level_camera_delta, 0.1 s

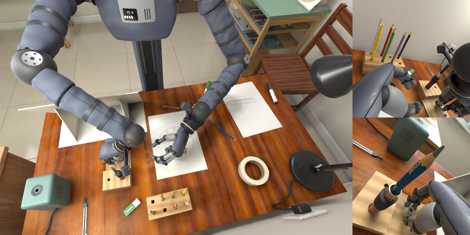R -222 678 197, 0 100 0, -100 0 -5, 13, tips 16 33 124, 24 60 125, 6 61 125, -10 41 58, -21 41 53. L -60 605 210, -89 43 -13, -14 0 99, 33, tips 15 -23 124, 24 -71 125, 6 -71 125, -10 -40 66, -21 -39 60. Base. Camera 708, 2 86 51, 100 -3 0

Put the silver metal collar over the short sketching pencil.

R500477500500500500487t501510497i499494498m500495498r500500500l500501499 L500500500500500500501t500500500i500500500m500501500r500500501l500500501 B500500500
